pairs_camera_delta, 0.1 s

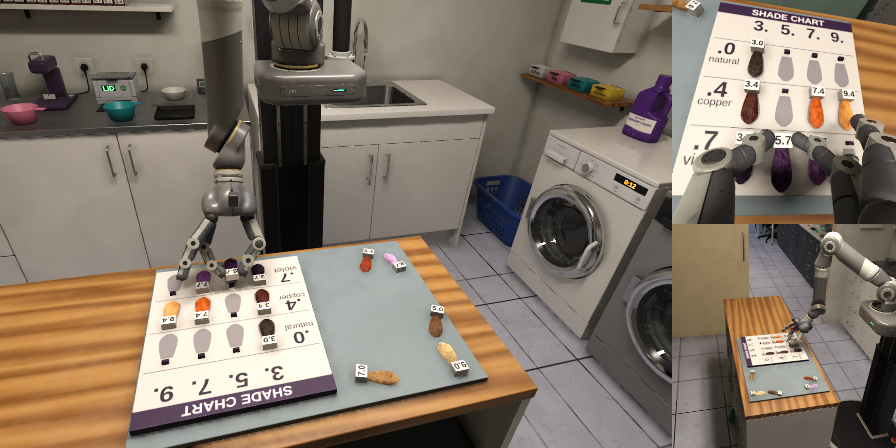R -222 91 860, 3 100 -1, -96 3 -28, 20, tips 0 -24 176, 30 95 176, 0 20 178, -30 97 176. Base. Camera 617, 4 -85 -53

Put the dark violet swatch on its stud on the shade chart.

position x=-1 y=+3 z=+1 rotation rx=-0.1 ry=+0.0 rz=+0.1 grip=-15 thumb thumb_x=+0 thumb_y=+9 thumb_z=-3 index index_x=+0 index_y=+0 index_z=+0 middle middle_x=+0 middle_y=-15 middle_z=-6 ring ring_x=+0 ring_y=+0 ring_z=+0
